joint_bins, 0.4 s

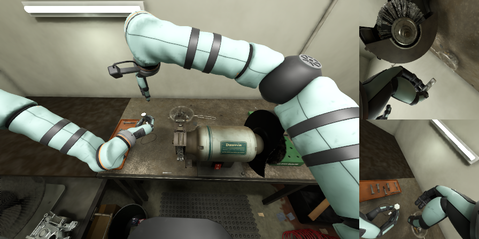R joints 108 22 -64 83 104 -99 89, 459 130 330, 0 0 -100, 89 45 0, 28, tips 12 19 104, 18 59 105, 4 59 106. L joints 106 64 -132 139 -6 -88 79, 466 159 208, 97 21 -14, -22 97 -6, 6, tips 14 -30 104, 18 -49 106, 4 -48 106. Torso joints 324. Base. Head 2 40. Camera 103 4 550, 73 2 -68, 3 -100 0

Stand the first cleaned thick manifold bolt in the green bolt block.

128 106 123 105 115 136 126 88 128 128 128 128 128 128 128 128 128 134 147 135 136 126 155 89 0 128 128 128 128 128 128 128 128 128 128 128 128 128 128 128
